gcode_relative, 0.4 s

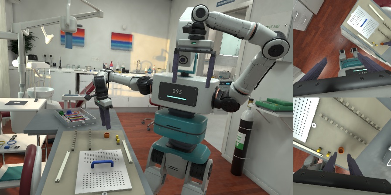R 245 -361 79, -19 6 -98, -38 -93 1, 42. L 287 103 400, 0 0 -100, 0 -100 0, 128. Base. Camera 1075 347 497, -85 -48 -21, -50 86 9

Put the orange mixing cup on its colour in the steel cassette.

T1 G91 G1 X2.0 Y6.2 Z-15.4 A0.3 B-0.1 C1.0 S41.8
